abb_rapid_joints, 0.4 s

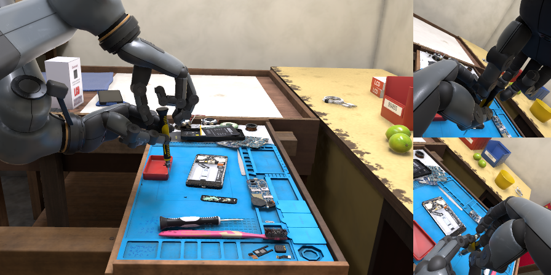R joints 58 57 -53 111 44 -84 73, 639 -154 155, 3 2 -100, 98 -19 3, 32, tips 16 23 124, 26 71 124, 6 71 124, -13 40 67. L joints 106 1 -109 70 -145 85 17, 638 -154 120, 85 -43 -29, -48 -87 -11, 9, tips 17 -33 124, 25 -59 125, 6 -58 125, -14 -42 57. Torso joints 496. Camera 451 -746 353, 39 85 -36, 91 -40 3
T_ROB_R: MoveAbsJ [58.5,57.1,-53.0,110.8,44.1,-83.6,72.8], vmax, fine, tool0;
T_ROB_R: g_MoveTo 31.8;
T_ROB_R: Set_thumb [16.5,22.5,124.0];
T_ROB_R: Set_index [25.7,70.8,124.5];
T_ROB_R: Set_middle [5.6,70.8,124.4];
T_ROB_R: Set_ring [-13.1,40.3,66.6];
T_ROB_L: MoveAbsJ [106.1,1.2,-109.2,70.4,-145.4,84.6,16.9], vmax, fine, tool0;
T_ROB_L: g_MoveTo 9.1;
T_ROB_L: Set_thumb [17.0,-33.1,123.6];
T_ROB_L: Set_index [24.6,-59.3,124.8];
T_ROB_L: Set_middle [5.6,-58.1,124.8];
T_ROB_L: Set_ring [-13.5,-42.3,56.8];
Set_torso [496.1];

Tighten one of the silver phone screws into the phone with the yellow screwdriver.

T_ROB_R: MoveAbsJ [61.2,55.3,-56.0,109.4,42.6,-88.5,79.1], vmax, fine, tool0;
T_ROB_R: g_MoveTo 31.7;
T_ROB_R: Set_thumb [16.4,22.7,124.0];
T_ROB_R: Set_index [26.1,70.7,124.5];
T_ROB_R: Set_middle [5.6,70.7,124.4];
T_ROB_R: Set_ring [-13.3,40.4,66.8];
T_ROB_L: MoveAbsJ [106.4,1.7,-108.8,70.6,-144.4,84.2,15.3], vmax, fine, tool0;
T_ROB_L: g_MoveTo 0.0;
T_ROB_L: Set_thumb [18.1,-44.8,119.9];
T_ROB_L: Set_index [24.6,-53.4,123.0];
T_ROB_L: Set_middle [5.6,-52.3,122.0];
T_ROB_L: Set_ring [-13.3,-42.0,56.9];
